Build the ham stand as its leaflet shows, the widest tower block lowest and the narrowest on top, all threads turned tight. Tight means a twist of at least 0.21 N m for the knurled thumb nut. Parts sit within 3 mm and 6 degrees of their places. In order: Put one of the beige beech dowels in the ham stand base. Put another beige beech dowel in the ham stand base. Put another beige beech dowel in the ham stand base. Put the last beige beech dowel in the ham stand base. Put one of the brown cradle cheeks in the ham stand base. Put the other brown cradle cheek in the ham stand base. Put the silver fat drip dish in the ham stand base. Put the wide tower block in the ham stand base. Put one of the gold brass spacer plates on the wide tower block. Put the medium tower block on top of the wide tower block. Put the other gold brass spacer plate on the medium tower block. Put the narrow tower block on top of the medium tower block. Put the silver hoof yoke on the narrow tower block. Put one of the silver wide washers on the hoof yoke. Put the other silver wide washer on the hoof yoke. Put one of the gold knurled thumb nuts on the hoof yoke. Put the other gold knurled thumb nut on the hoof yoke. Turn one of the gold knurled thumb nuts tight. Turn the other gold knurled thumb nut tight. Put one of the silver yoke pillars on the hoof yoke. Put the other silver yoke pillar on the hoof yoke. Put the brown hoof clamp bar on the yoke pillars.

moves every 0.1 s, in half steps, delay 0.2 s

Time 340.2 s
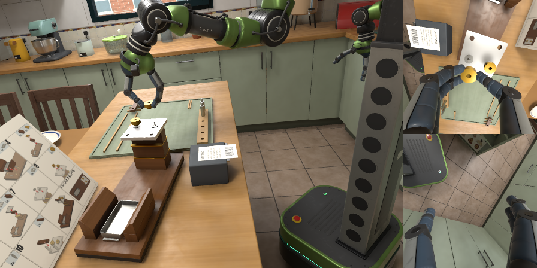C529 R661609574475591534446458573126t500425646i512574647m488574647e713518505 L453573438504600501400504496019t500519645i512483646m488482646e545536473

hold
hold
hold
hold
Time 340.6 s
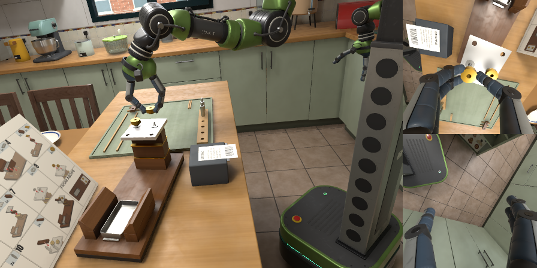C529 R661609574475591534446458573126t500425646i512574647m488574647e713518505 L454576437504600500400504493019t500519645i512483646m488482646e546537473

hold
hold
L501498503
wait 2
L502512501499500502500
L502526501
L504534502
L504534502499498502500
L504528502
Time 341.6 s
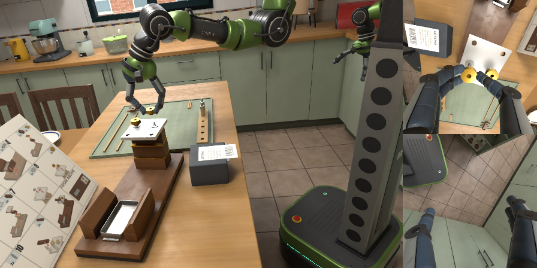C529 R661609574475591534446458573126t500425646i512574647m488574647e713518505 L454577437504600500400504493019t500519645i512483646m488482646e546537473

L502522501
L502520501499500502500
L502518501
L502514501
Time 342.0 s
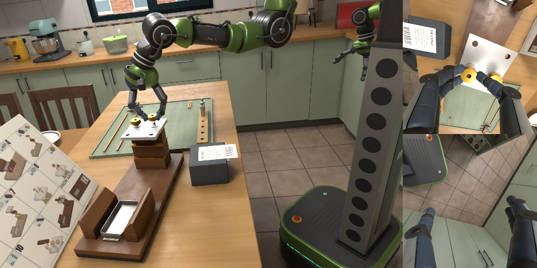C529 R661609574475591534446458573126t500425646i512574647m488574647e713518505 L454582437503600500400503492019t500519645i512483646m488482646e548538474

hold
hold
hold
hold
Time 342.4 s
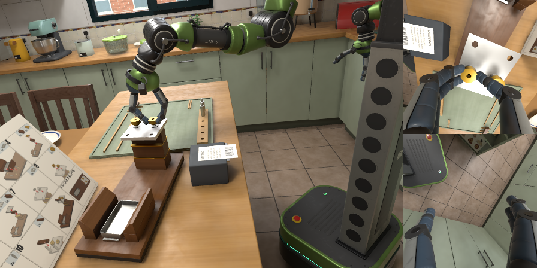C529 R661609574475591534446458573126t500425646i512574647m488574647e713518505 L454585437503600500400503492019t500518645i512483646m488482646e548538474

hold
L501500503
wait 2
L501500503500510500500
L501500503500524500500
L501500503500550500500
L501500503498576499500
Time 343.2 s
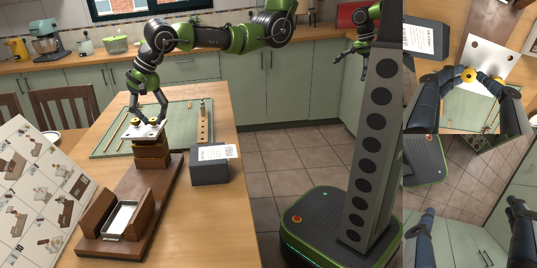C529 R661609574475591534446458573126t500425646i512574647m488574647e713518505 L454585437503600499400503493019t500518645i512483646m488482646e548538474

L502500505498602499500
L502500505500622500500
L503500504500634500500
L501500503502640501500t500477490m500519492
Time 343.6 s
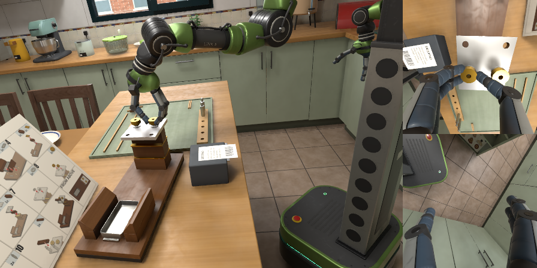C529 R661609574475591534446458573126t500425646i512574647m488574647e713518505 L454585437503600497405504532019t500518645i512483646m488482646e546537472

L501500503502642501500
L501498503502640501500
L501498503502632501500
L501498503503618499500
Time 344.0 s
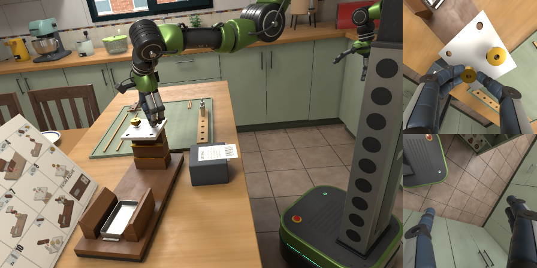C529 R661609574475591534446458573126t500425646i512574647m488574647e713518505 L454585437501600496450504587019t500518645i512483646m488482646e540532466

L501498503501594498500
L500498504501568498500
L500498504500540500500
hold
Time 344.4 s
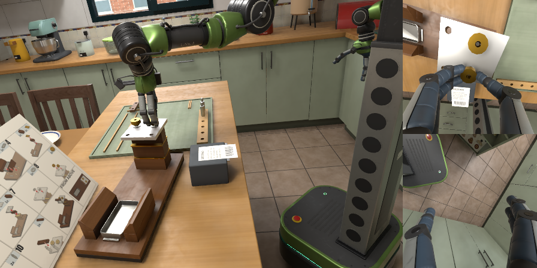C529 R661609574475591534446458573126t500425646i512574647m488574647e713518505 L454585437498600497507503600019t500518645i512483646m488482646e531524462

hold
hold
hold
hold
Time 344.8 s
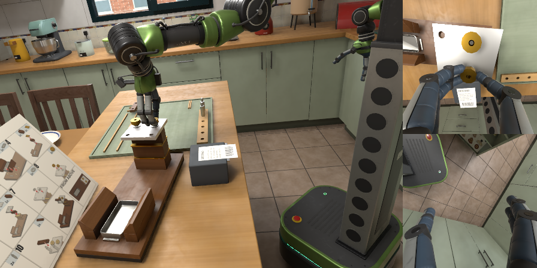C529 R661609574475591534446458573126t500425646i512574647m488574647e713518505 L454585437498600498520503598019t500518645i512483646m488482646e529522461

Lt500489496i500510496m500510497
Lt500501500i500501500m500501500
Lt500502500i500499500m500499500
L499498502t500503500i500498500m500498500
Lt500503500i500497500m500497500
L499498502498500499500t500503500
L502494501496500503500
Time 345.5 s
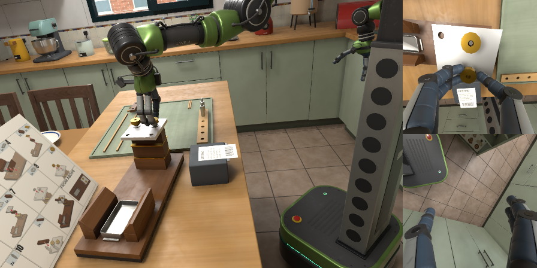C529 R661609574475591534446458573126t500425646i512574647m488574647e713518505 L454585438498600498520503598024t500520645i512480647m488478647e529522461

L504490502493500510500
L505484503488500518500i500499500
L505478503484500526500t500501500i500499500
L505472503486500531500i500499500
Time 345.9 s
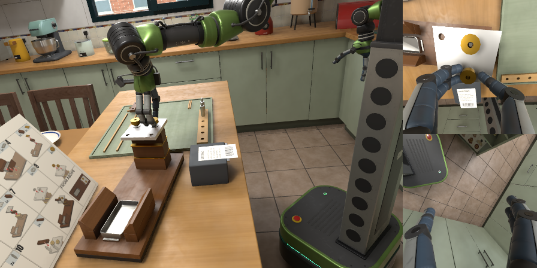C529 R661609574475591534446458573126t500425646i512574647m488574647e713518505 L454584438497600496520504598028t500523645i512478647m488477647e529523462

L506470501491500534500i500499500
L506468501499502536500
L506468501505502534500
L505472498509502530500
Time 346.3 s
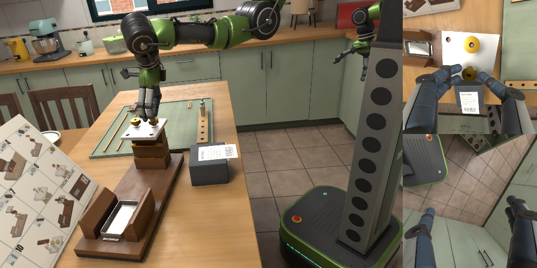C529 R661609574475591534446458573126t500425646i512574647m488574647e713518505 L454581438482598489519514597030t500524645i512477647m488477647e537530466

L504478500508502523500
L503484499509502514500
hold
hold
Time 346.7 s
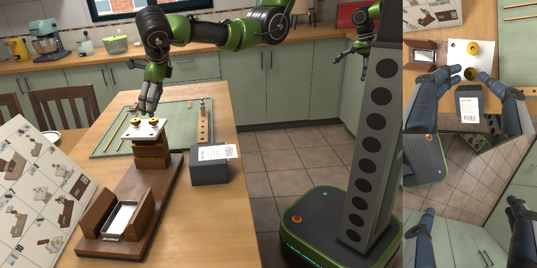C529 R661609574475591534446458573126t500425646i512574647m488574647e713518505 L454577438468594492517514597030t500524645i512477647m488477647e544534467

hold
hold
L500496504498490499500
L495494504499480497500
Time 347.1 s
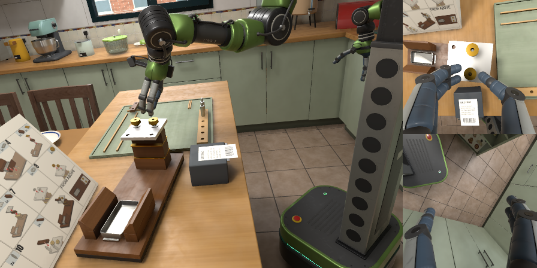C529 R661609574475591534446458573126t500425646i512574647m488574647e713518505 L454576437464593495518512598030t500524645i512477647m488477647e545535466

L490492506499462493500
L486492506500446491500
L481492506500430487500
L479494505503420486500
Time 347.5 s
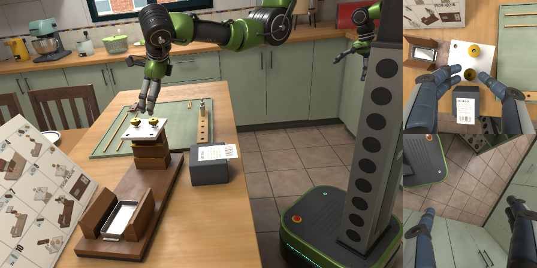C529 R661609574475591534446458573126t500425646i512574647m488574647e713518505 L454575438466594492510512599030t500524645i512477647m488477647e545535467

L478494507503414486500
L477494506505412487500
L476496507507410488500
L477496506508410489500
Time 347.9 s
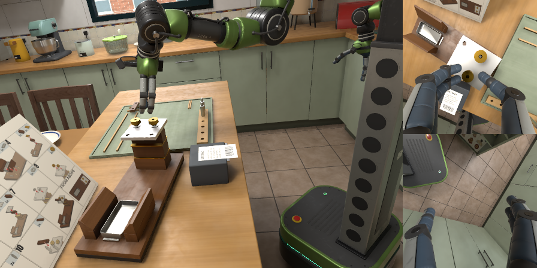C529 R661609574475591534446458573126t500425646i512574647m488574647e713518505 L450575438480596481467512594030t500524645i512477647m488477647e544535470

L477498506510410490500
L478500504512412490500
L476500503514412491500
L476502503513412493500
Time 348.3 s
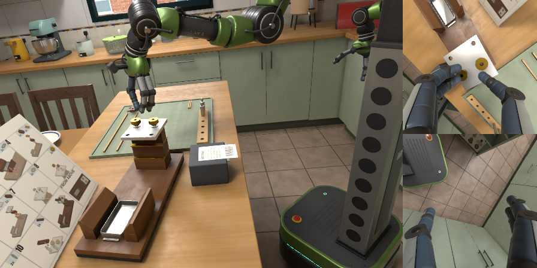C529 R661609574475591534446458573126t500425646i512574647m488574647e713518505 L447574438495598479433512573030t500524645i512477647m488477647e540533471

L478502504514410496500
L478502504515412497500
L480506503514416499500
L481508501513424500500
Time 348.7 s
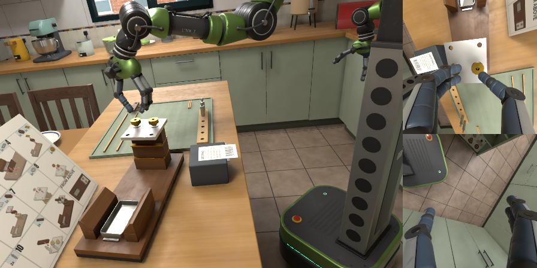C529 R661609574475591534446458573126t500425646i512574647m488574647e713518505 L443575439509599488406512531030t500524645i512477647m488477647e535530471

L486510501511438501500
L490512502508454502500
L495508502504472502500
hold
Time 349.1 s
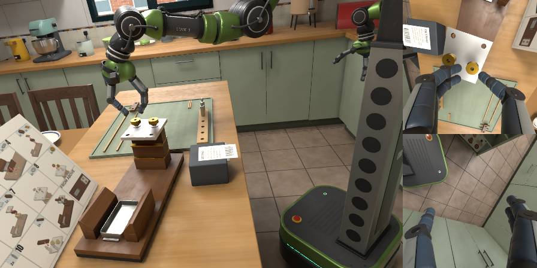C529 R661609574475591534446458573126t500425646i512574647m488574647e713518505 L441577439512599499401512493030t500524645i512477647m488477647e532528471

L501500503500494500500
hold
hold
hold
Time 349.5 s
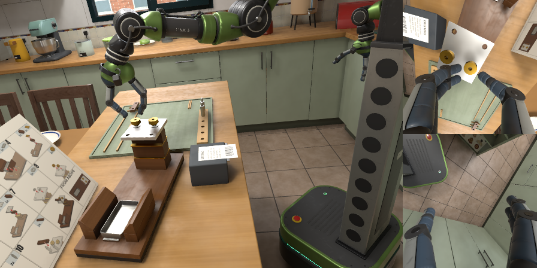C529 R661609574475591534446458573126t500425646i512574647m488574647e713518505 L440578440512599502402512485030t500524645i512477647m488477647e532528471

hold
hold
L503498499
L503496499
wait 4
L502514501
L502528501
L504540502
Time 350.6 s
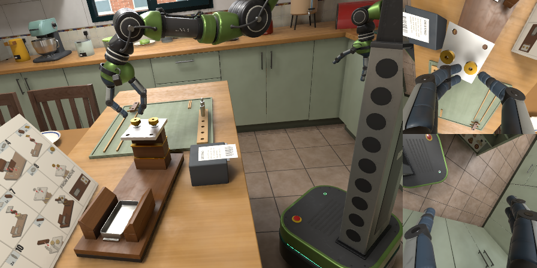C529 R661609574475591534446458573126t500425646i512574647m488574647e713518505 L440577439512599502402512484030t500524645i512477647m488477647e532528471

L503540499
L504530500
hold
hold
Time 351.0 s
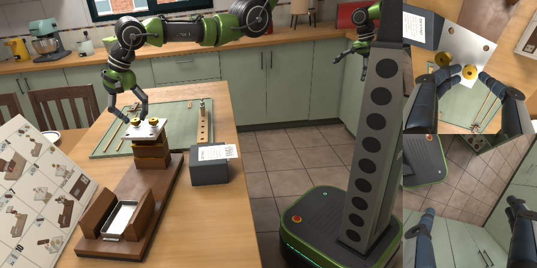C529 R661609574475591534446458573126t500425646i512574647m488574647e713518505 L440583439512599502402512484030t500524645i512477647m488477647e532528471

L502500501
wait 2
Lt500496500i500505500m500505500
hold
L501498503500510500500t500496500m500505500
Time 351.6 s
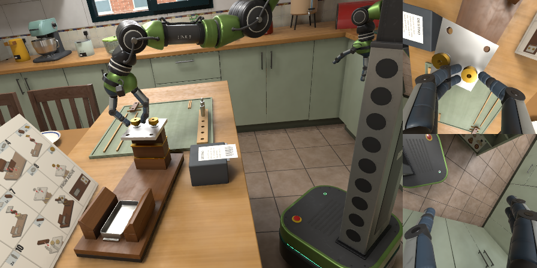C529 R661609574475591534446458573126t500425646i512574647m488574647e713518505 L440585439512599502402512484030t500524645i512477647m488477647e532528471

L501496503500522500500t500495499i500504499m500504499
L501496503500548500500t500490496i500508497m500508497
L501496503500576500500t500488495i500510496m500510496
L503496504500602500500t500490496i500508497m500508497
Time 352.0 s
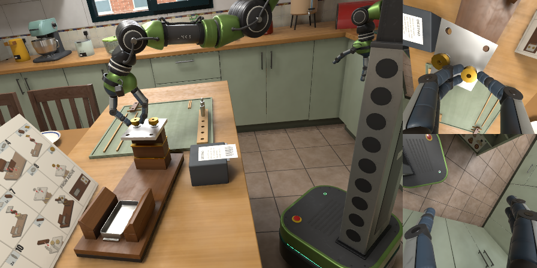C529 R661609574475591534446458573126t500425646i512574647m488574647e713518505 L440585439512599501401512488023t500521645i512481647m488480647e532528471

L503496504502622501500t500489496i500509497m500509497
L503496504502634501500t500488496i500510497m500510497
L503496504502640501500
L503496504502642501500
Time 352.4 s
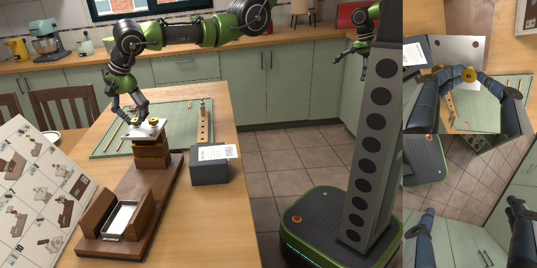C529 R661609574475591534446458573126t500425646i512574647m488574647e713518505 L440585440512599496404513524021t500519644i512482646m488481646e530526469

L503496504502642501500
L503496504500642500500i500509497
L505496503500642500500
L504496502497642501500
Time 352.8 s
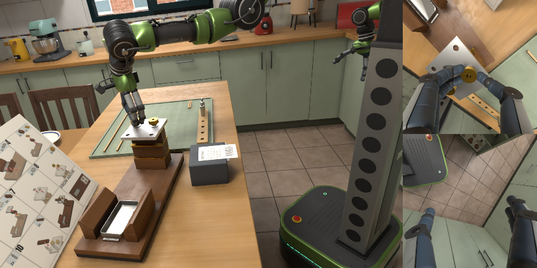C529 R661609574475591534446458573126t500425646i512574647m488574647e713518505 L440585440507599489444513582020t500519644i512482646m488482646e525520465

L504496502497642501500t500489497
L504496500497642501500m500509497
L504496500496642500500i500508498
L504496500496642500500
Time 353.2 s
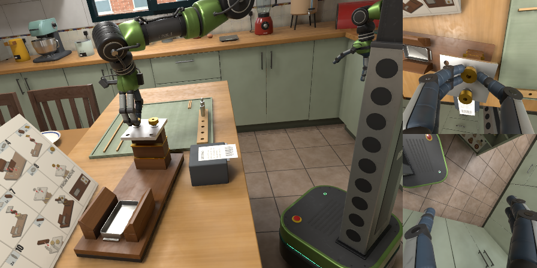C529 R661609574475591534446458573126t500425646i512574647m488574647e713518505 L441585440496599486523514596020t500520645i512483646m488482646e518512463

L503496499497642501500t500490497i500507498m500508498
L503496499498642499500i500506498m500507498
L503496499498642499500t500491497
L501496498496642498500t500492498i500505498m500506498
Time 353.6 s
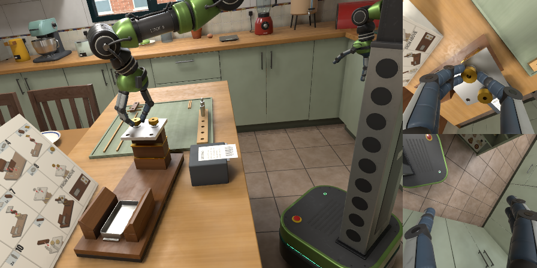C529 R661609574475591534446458573126t500425646i512574647m488574647e713518505 L441585440486599492581516556020t500520645i512483647m488482646e513507464

L501496498496642498500
L499496497496642495500t500493498i500504498
L499498497495642497500m500505498
L498498499493644496500
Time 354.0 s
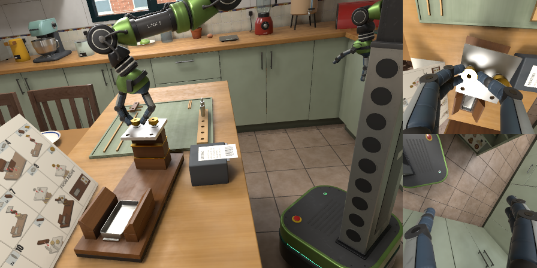C529 R661609574475591534446458573126t500425646i512574647m488574647e713518505 L441585439484599503598516487021t500520645i512483647m488482647e513508467

L498498499494644499500i500504499
L498496499494644499500t500491497m500506498
L497496501493644501500t500490497i500505499
L497498501495642502500
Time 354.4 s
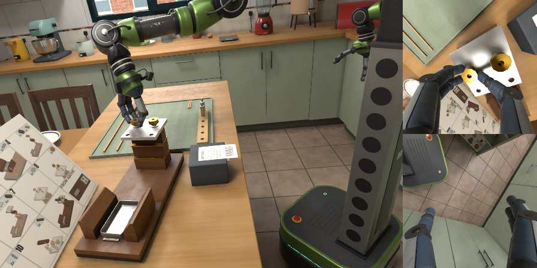C529 R661609574475591534446458573126t500425646i512574647m488574647e713518505 L441585439491599512563515424021t500521645i512483646m488482646e516514470

L497498501496642503500i500505498
L496498503496642503500t500491497
L496498503496642503500
L496496503497632505500
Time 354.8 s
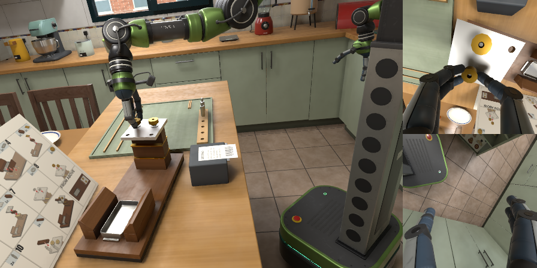C529 R661609574475591534446458573126t500425646i512574647m488574647e713518505 L440585439502599514495514401021t500521645i512483646m488482646e524522473

L498496504497620505500
L499496502500594504500
L499496502498568504500
Lt500490497
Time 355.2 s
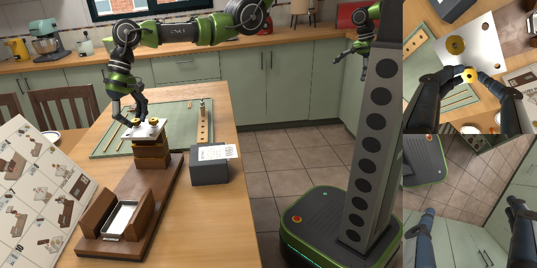C529 R661609574475591534446458573126t500425646i512574647m488574647e713518505 L440585439510599509432513428021t500521645i512483646m488482646e529527473

L499496502499520502500m500507498
Lt500490497
Li500506498
hold
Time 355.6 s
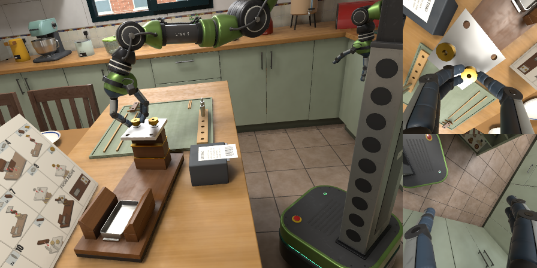C529 R661609574475591534446458573126t500425646i512574647m488574647e713518505 L440585439511599506415512449021t500520645i512482646m488482646e531528473

hold
Lt500494498i500505499m500506498
Lt500498499i500502499m500502499
Lt500501500i500499500m500499500
L502496501500498500500t500502500i500498500m500498500
L502496501500490500500t500503500i500497500m500497500
L502496501500476500500
L504492500500450500500t500501500
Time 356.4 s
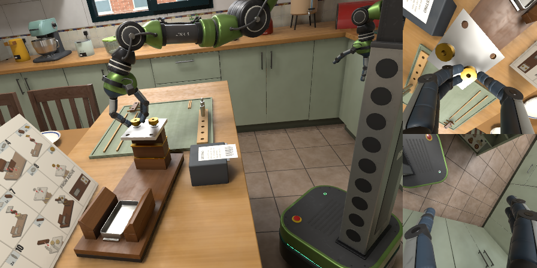C529 R661609574475591534446458573126t500425646i512574647m488574647e713518505 L440585439511599506413512451024t500521645i512480647m488480647e531528472

L504490500500424500500
L504490500500398500500i500499500m500499500
L504490500500378500500t500501500
L505494498499366502500i500499500
